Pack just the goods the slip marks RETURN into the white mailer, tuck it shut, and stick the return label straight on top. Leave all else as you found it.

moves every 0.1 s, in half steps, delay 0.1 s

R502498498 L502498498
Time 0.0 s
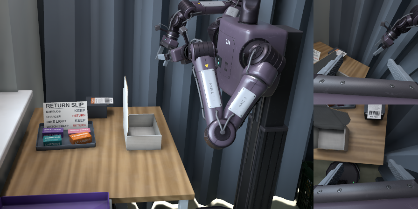C523 R511627686467593487469502595110e604557721 L520595615459527587586478547110e559633509

R502494498 L502494498
R502482498e498484502 L504482498e502484500
R502466498e498466502 L504468498e504468500
R504454498e498456500 L504454498e498458500
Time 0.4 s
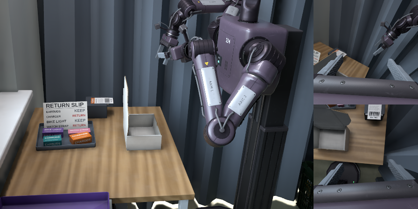C523 R510624686467593487469502595110e603556721 L520592615459527587586477547110e559631509

R504446498e498458500 L504446498e488450501
R502448498e498458502 L502448498e490452501
R502454498e496458502 L502456498e498458500
R502458498e498458502 L502458498e502460500
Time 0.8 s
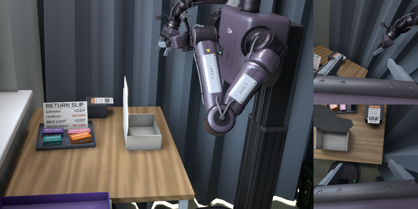C523 R511613686467593487469502595110e604546721 L520581615459527587586478547110e557621509

R502458498e498458500 L502458496e502460498
R504460498e498460500 L502462496e504462498
R504464498e498460502 L504464498e506466501
R502474498e496462502 L504474498e516474502
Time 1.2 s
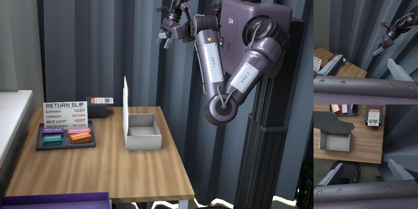C523 R511604686467593487469502595110e604537721 L520572615459527587586478547110e557612509

R502488498 L504488498e512488499
hold
hold
hold
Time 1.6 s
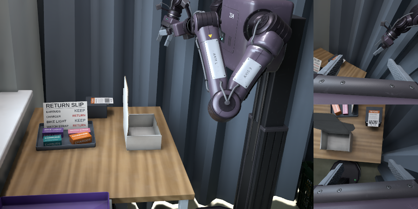C523 R511602686467593487469502595110e603532721 L520570615459527587586478547110e559608509

L502498498
B500500501
B501501507
B502503519
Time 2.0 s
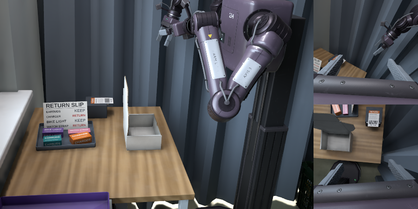C523 R510602686467593487468502595110e603532721 L520570615459527587585478547110e559608509

B503505533
B503506546
B504508556
B505510563
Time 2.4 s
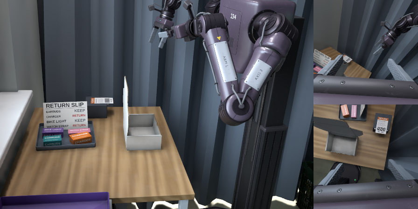C523 R501602672469593483458502591110e591532719 L518570603449527582579478556110e568608503

B506510569
B506510572
B505511572
B505511569
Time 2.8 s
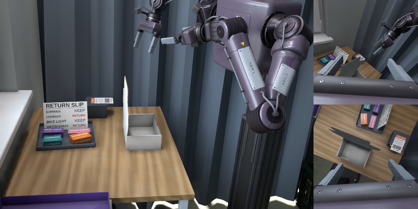C523 R487602643473593477439502579110e566532709 L519570579433527569565478572110e588608493

B505509565
B504508557
B504507547
B503505536
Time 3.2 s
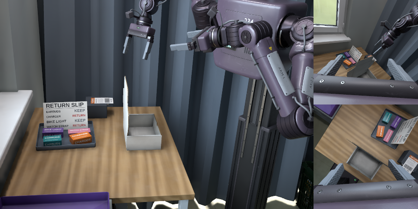C523 R481602615478593472425502566110e545532694 L524570559421527555551477583110e610608487

B502503523
B501501510
hold
hold
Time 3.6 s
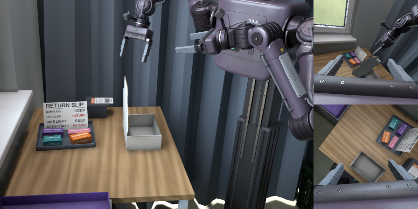C523 R480602606480593471421502562110e537532687 L527570553418527550545478586110e618608486

hold
hold
hold
hold
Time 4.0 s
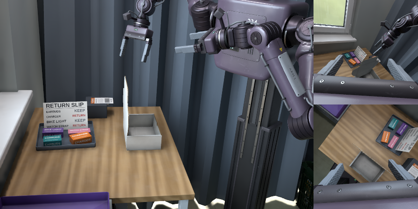C523 R479602607480593471421502562110e537532688 L526570553418527550546478586110e618608486

hold
hold
R472504503502502500460
R437510505502504498460
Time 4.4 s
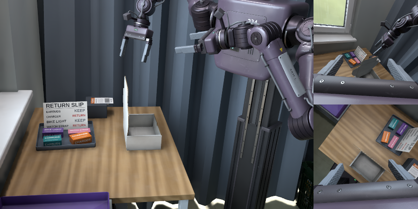C523 R479602607479593471422502562110e537532688 L526570553418527550546478586110e618608486

R415520505502504496460
R403530504504506498500
R411550501504508500460
R426570498502510500472
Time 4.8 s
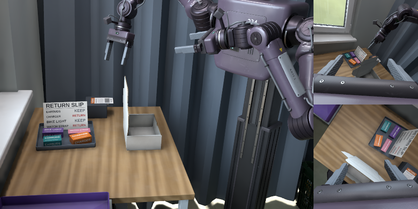C523 R459608608481595474424502565083e522533683 L526570553418527550545478586110e618608486

R446586494502510500500
R463596492502510502500
R467600490502512502500
R467602488500512502500
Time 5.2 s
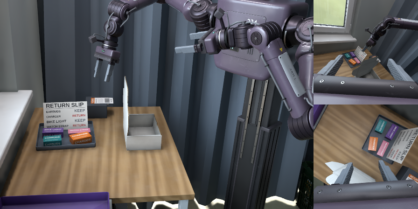C523 R446629606479595477429502571062e509540677 L526570553418527550545478586110e618608486

R467604488500512502500
R469602491502512502500
R469602489502512502500
R467602486500510502500
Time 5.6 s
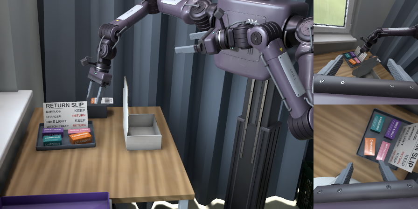C523 R437655604477595480437501578062e496554669 L526570553418527550545478586110e618608486

R469602489500510502500
R469596491500512502500
R473582491500510502500
R479564492500508502500
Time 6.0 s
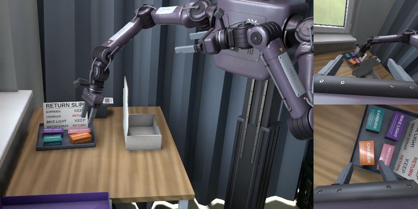C523 R431675602476595482443501582062e492566662 L526570553418527550545478586110e618608486

R490534495
R500508498
hold
hold
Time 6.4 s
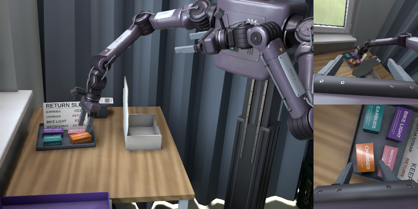C523 R428682601474595483445500584062e490573657 L526570553418527550545478586110e618608486

hold
hold
R502496498
R504494498
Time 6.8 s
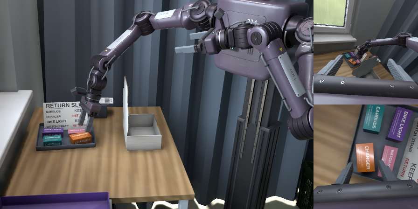C523 R428682601474595483445500584062e490573657 L526570553418527550545478586110e618608486

hold
hold
hold
hold
R496518496500502500503e492512481
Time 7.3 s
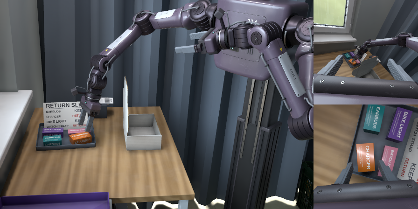C523 R428681601474595483445500584062e490572657 L526570553418527550545478586110e618608486

R491538493
R489540491
R493536493
R494532495500502502503
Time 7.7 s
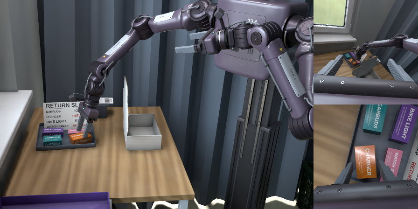C523 R426689599474595483446501584063e489577653 L526570553418527550545478586110e618608486

R496528496
R498514498
R500502500
hold
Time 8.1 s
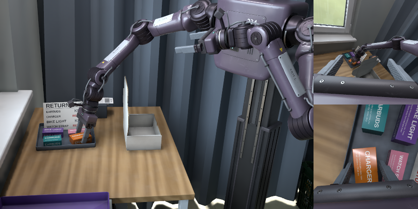C523 R425694599474595483446500584065e489581649 L526570553418527550545478586110e618608486

R502498500502500500497
R502498500502500500497
hold
R502496500500500500497
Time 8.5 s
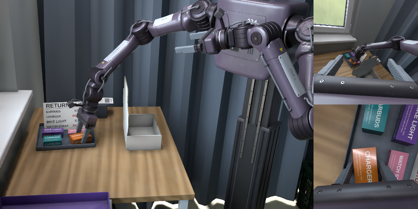C523 R425695599474595484446500584062e489581648 L526570553418527550545478586110e618608486

hold
R502496500498500500497
hold
R504498500500500500497
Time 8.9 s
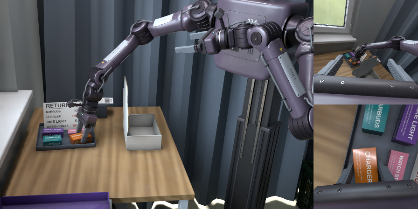C523 R425694598474595483446501584056e489581649 L526570553418527550545478586110e618608486

hold
R504498500500500500497
R502496500
R502496500500500502497
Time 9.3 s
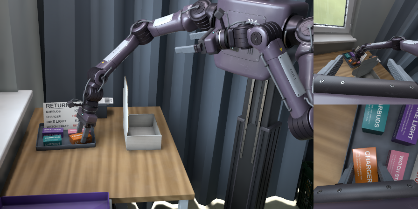C523 R425694599474595483446501584051e489581649 L526570553418527550545478586110e618608486

hold
R504498500500500500497
R504498500500500500497
R502498500500500500497
R502498500500500500497
R502498500500500500497
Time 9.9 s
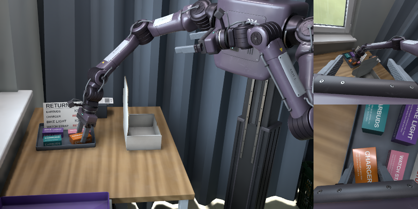C523 R425694599474595483446500584051e489581649 L526570553418527550546478586110e618608486

R502496500500500500497
R502496500500500502497
R502496500500500502497
R504492500500500500497
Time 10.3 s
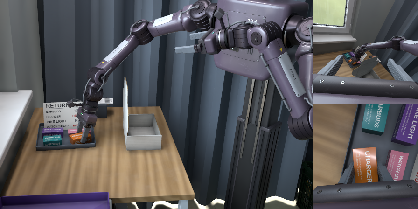C523 R425694599474595483446500584051e489581649 L526570553418527550545478586110e618608486

R504470500500500500497
R504444504500500500497
R506428523498502502497
R511426545497504506497
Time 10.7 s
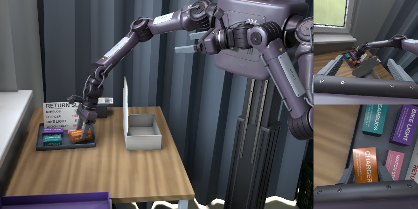C523 R425688599474595483446500584051e489578652 L526570553418527550546478586110e618608486

R515426566497504508497
R516426576495506508497
R519432583493508507497
R525438585495508510497
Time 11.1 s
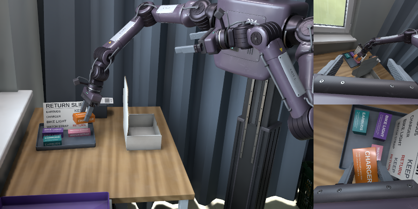C523 R428670615468593482450500587051e496556668 L526570553418527550546478586110e618608486

R529444586495510510497
R533450590495510510497
R538458593495510508497e548428523
R544464593497512508497
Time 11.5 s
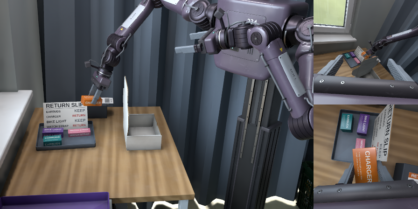C523 R433660632460590481456500590051e504541674 L526570553418527550546478586110e618608486

R549472592497512508497
R555480590497512508500
R563486585497512508500
R572494580497510506500
